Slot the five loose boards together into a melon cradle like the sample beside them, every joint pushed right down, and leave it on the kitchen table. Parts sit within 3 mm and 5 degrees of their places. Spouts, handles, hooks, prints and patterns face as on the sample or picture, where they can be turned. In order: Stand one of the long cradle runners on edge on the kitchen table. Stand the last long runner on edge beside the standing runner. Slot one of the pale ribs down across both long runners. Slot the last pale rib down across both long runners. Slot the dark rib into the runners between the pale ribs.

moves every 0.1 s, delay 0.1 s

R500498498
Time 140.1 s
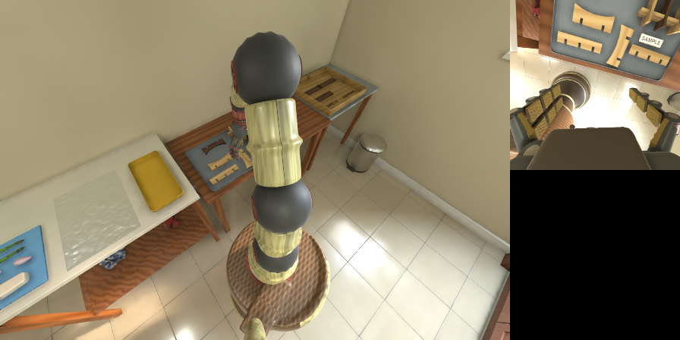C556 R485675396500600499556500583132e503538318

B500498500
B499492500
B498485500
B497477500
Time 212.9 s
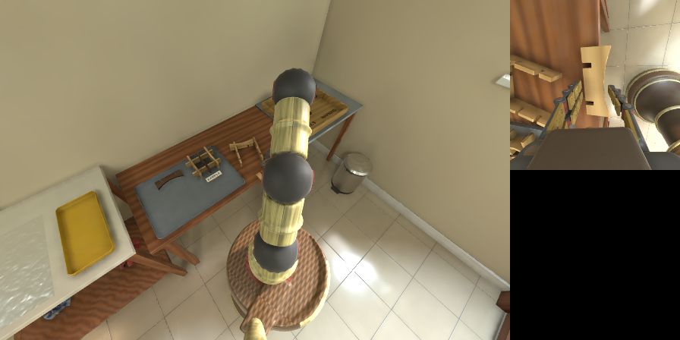C556 R519733404483597520559526424056e524570348

R499498491511500508500
R499499490511500509500
R499499491511500509500
R499500490512500510500
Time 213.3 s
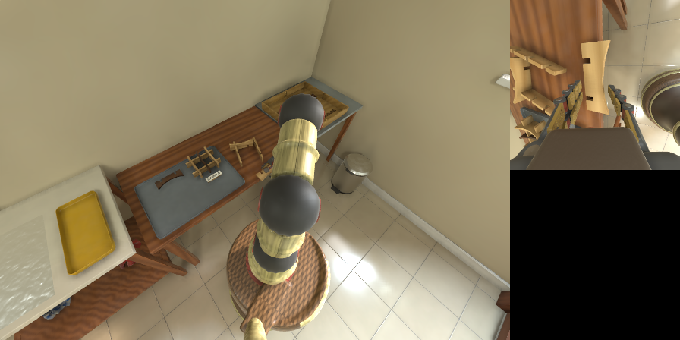C556 R518733402473590534555544429056e526575335

R498502489514499511500
R498503489516499512500
R498504489516500513500
R497504490517500514500
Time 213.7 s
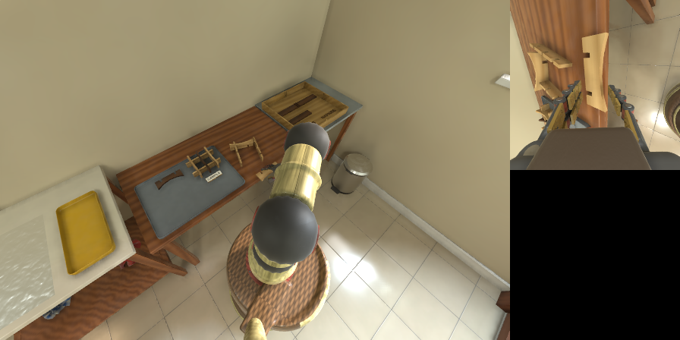C556 R517734399459575552546566441056e530585322

R496504491518500514500
R496504492518500514500
R495503493518500514500
R495502493517500514492
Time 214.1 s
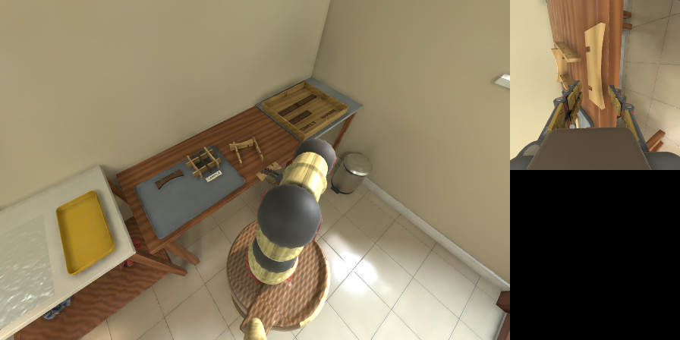C556 R515736395445545570528589465056e541603324

R496501493514500512500
R497500494511500509460
R498499496507500505460
R498500497503500502460
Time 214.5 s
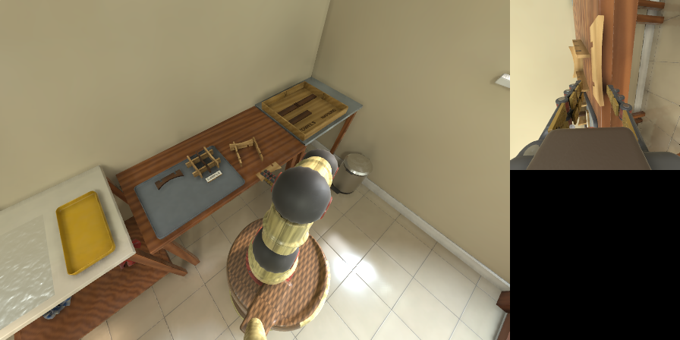C556 R514736393440525576515597481043e546616326

R499499499500500501460
R500498499499500500465
R500498499500500500500
hold
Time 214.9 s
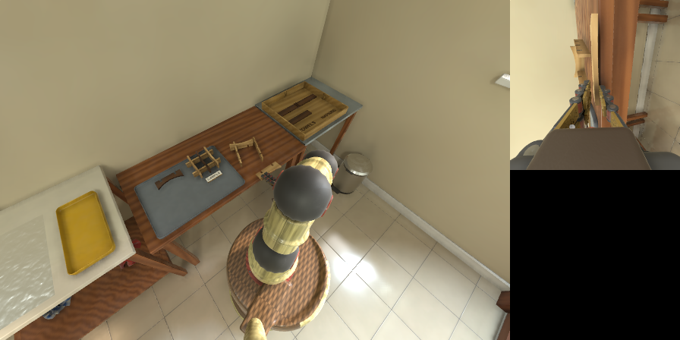C556 R514736393440524576515597481010e547616327

R500499499
hold
hold
R500492499497500497500
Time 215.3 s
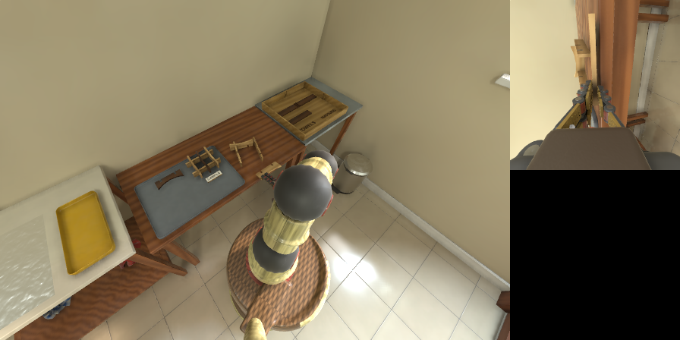C556 R514737394440524576514597481010e547617327

R499484501493500495500
R496473505489500492500
R492467507486500489500
R488461512482500487500
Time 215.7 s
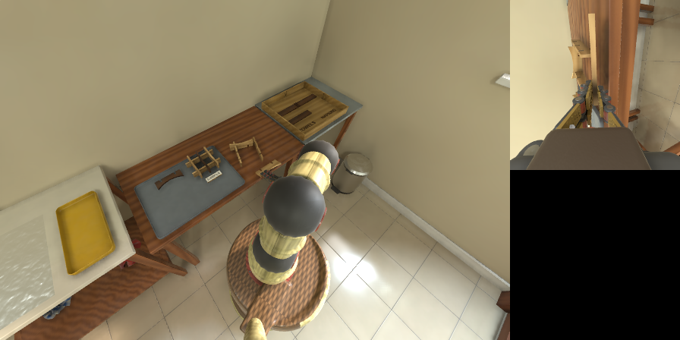C556 R512727395445543572525590466010e538596323

R483458519477501485500
R480460522476501485500
R479469521478502487500
R479477519480503488500
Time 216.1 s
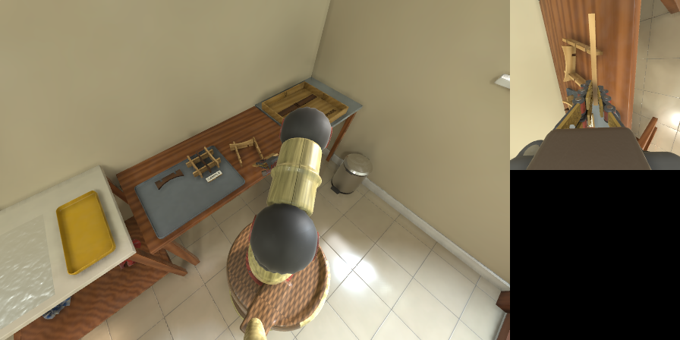C556 R506713404457572555540570441010e526572320

R481483517483503490500
R483490513488503492500
R484496509490503494500
R485497507491503495500
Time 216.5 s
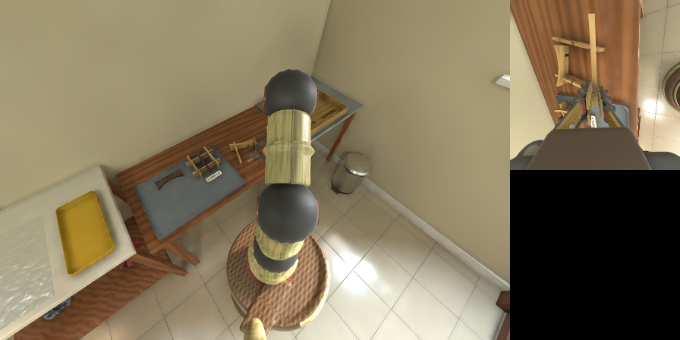C556 R498708409471588538545547424010e516557328

R485497508491503495500
R485498509491504495500
R484498509491504495500
R484497509492504496500
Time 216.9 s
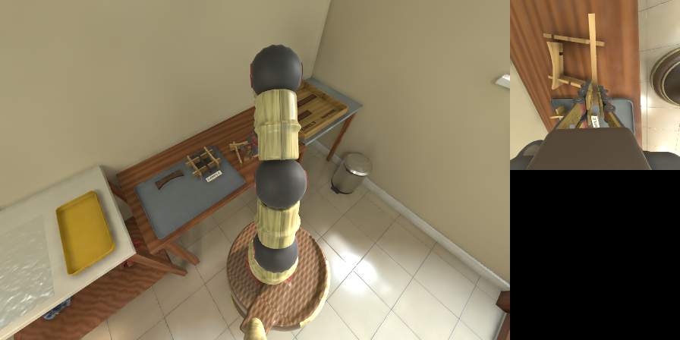C556 R491708413480595526545532416010e509552341

R484496510493505496500
R484497510493505495500
R484498509493505495500
R484498510493506495500
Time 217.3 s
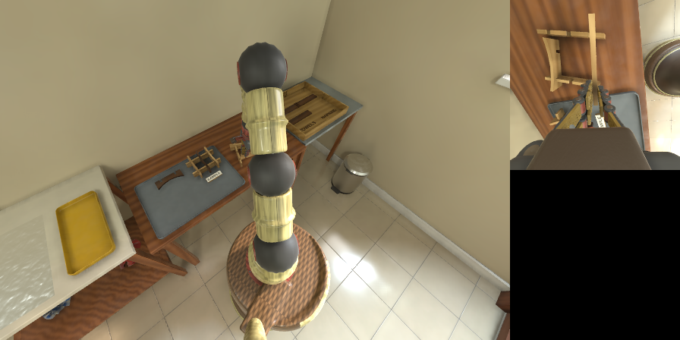C556 R484708418489598515541518410010e502553346

R480502512491507494500
R476507514490508493500
R482512510493506495500
R491512504497503498500
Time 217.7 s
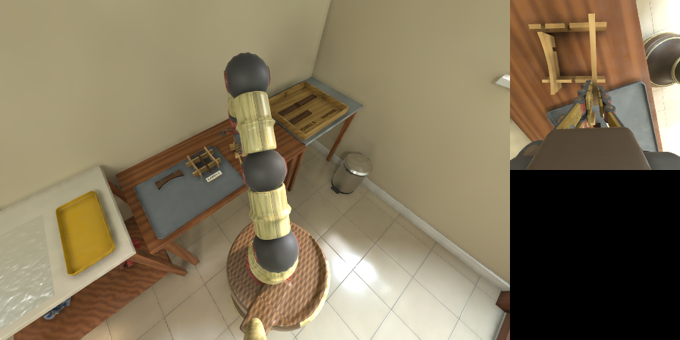C556 R475711423499600501532502405010e494561353

R499507499
R501502498
R500500498
R500500499
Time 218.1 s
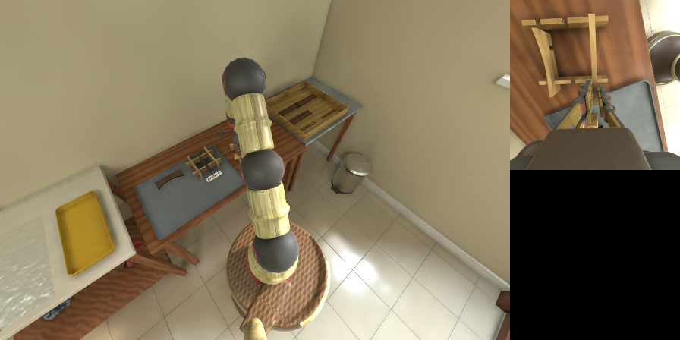C556 R474714424500600500531500405010e492565356

R500500499
R500499499
hold
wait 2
R500500499499500499500
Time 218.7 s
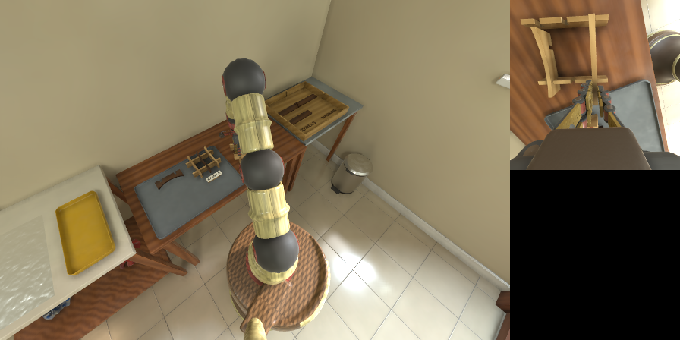C556 R474715424500600500531500405010e492565356

R500502500498500498500
R500503500
R500503499
R500503497
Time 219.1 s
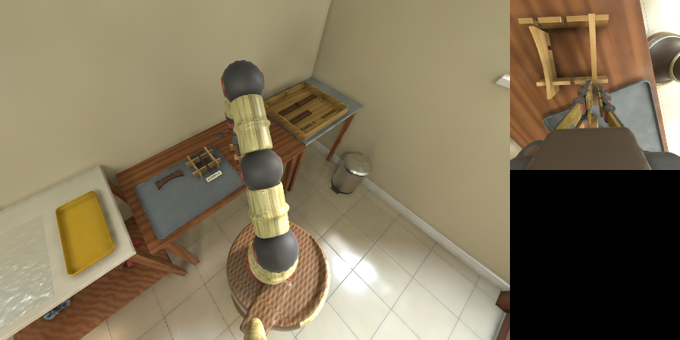C556 R474716424501600498531498405010e491567358

R501502497
R501504497
R501506497
R501506497
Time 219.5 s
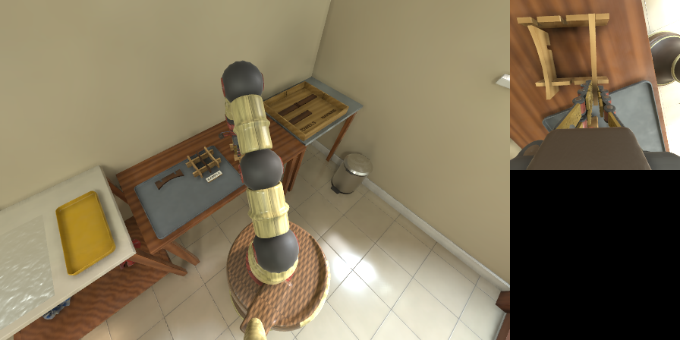C556 R474717424501600499531499405010e491567358

R501507497
R501508497
R501509497
R501508496
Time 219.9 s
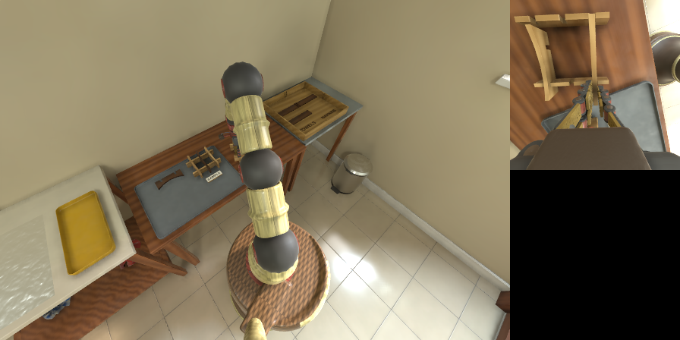C556 R474719425501600499531499405010e490569360

R501507496
hold
hold
R501504497
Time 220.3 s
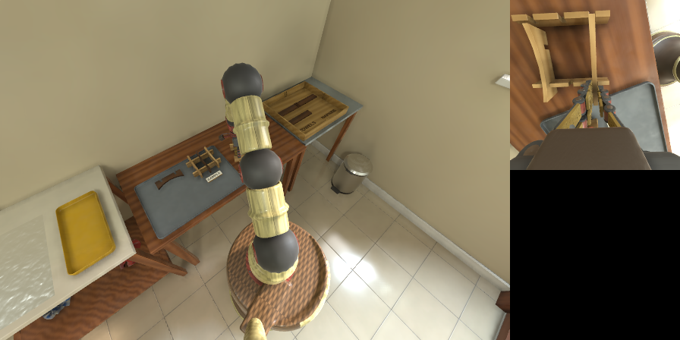C556 R474720424501600499531499405010e490569360

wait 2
R501506496500501500500
R501508496
R501509495500500500500
R501509495
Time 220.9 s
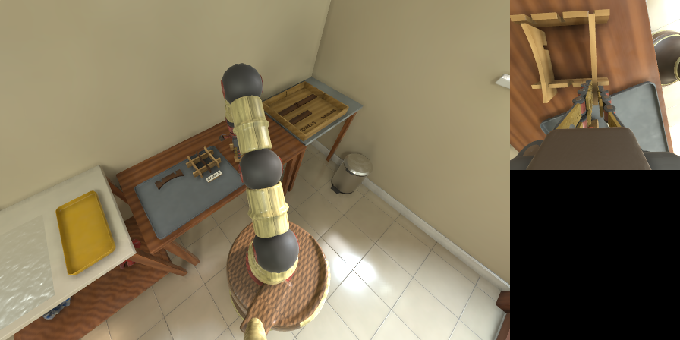C556 R474721424501600500530499405010e490570360

R501511495
R501512496
R501512496
R501512496
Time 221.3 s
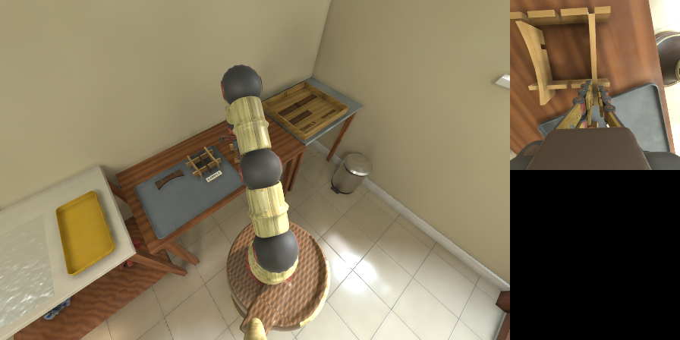C556 R474724424501600500530500405010e490571361

R501511496
R501510496
R501509496
hold
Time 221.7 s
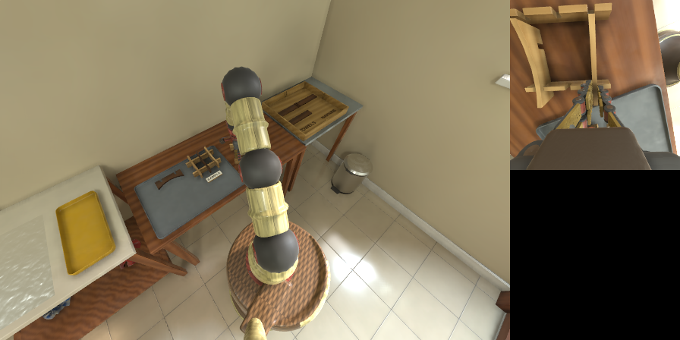C556 R474726424501600500530500405010e489573363

hold
R501504497
R500501499499500500514
R500500499
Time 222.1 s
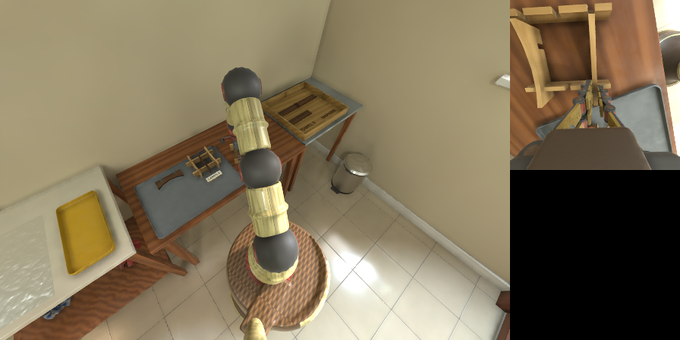C556 R474726424501600499530499405010e489573363

hold
hold
hold
hold
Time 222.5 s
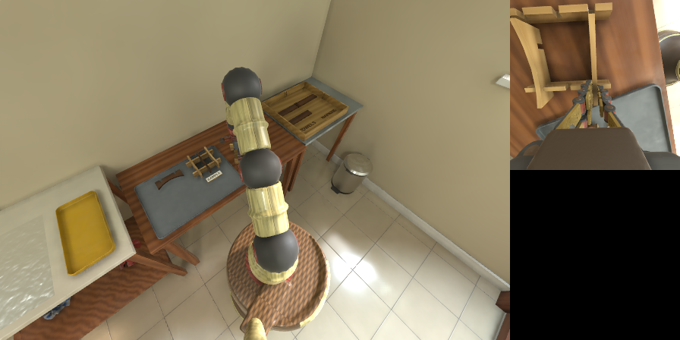C556 R474727424501600499530498405014e490573362

hold
hold
R501497498
R501492499
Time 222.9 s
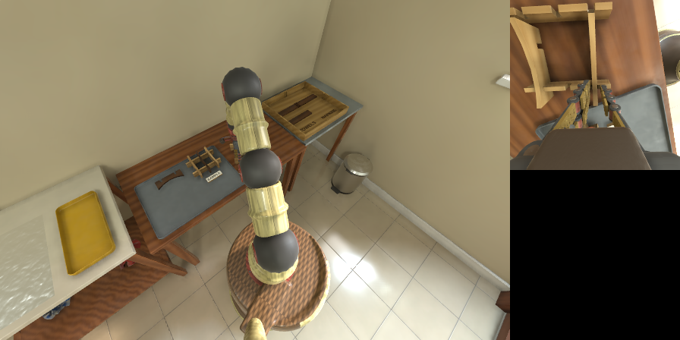C556 R474726424501600499530499405023e490573362

R499484499
R495475497501499500500
R488470495501498500521
R476472492500497500500
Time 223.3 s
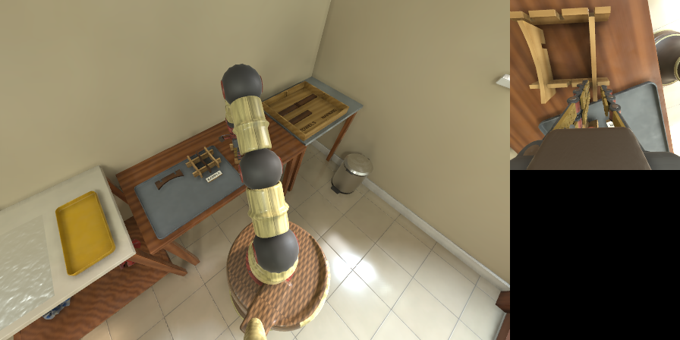C556 R473721423501600499531499405024e490569358

R464479488500496501500
R453488485500495501500
R446495483500494500500
R442498483500494500500
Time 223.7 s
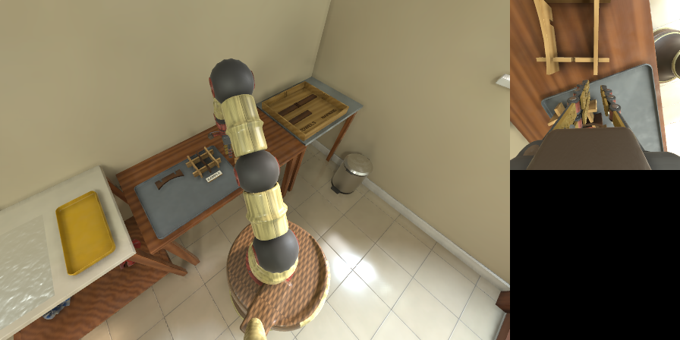C556 R455712419501600500537500407028e479564352

R442498482500493501500
R443497482500493501500
R443498482500494501500
R443498483500495501500
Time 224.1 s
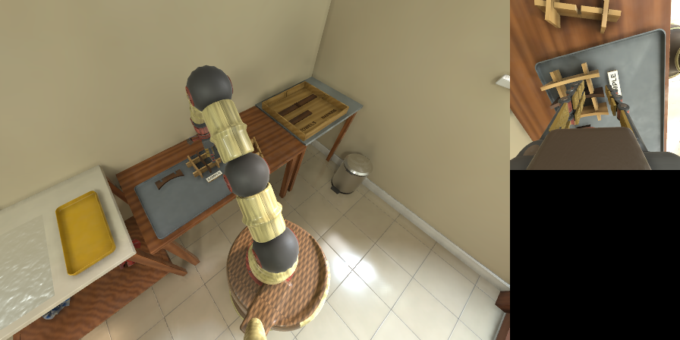C556 R433712412501600500545500411045e470566348

R443498482500495501500
R442498482500494501500
R442499482500494501500
R443498482500495501500
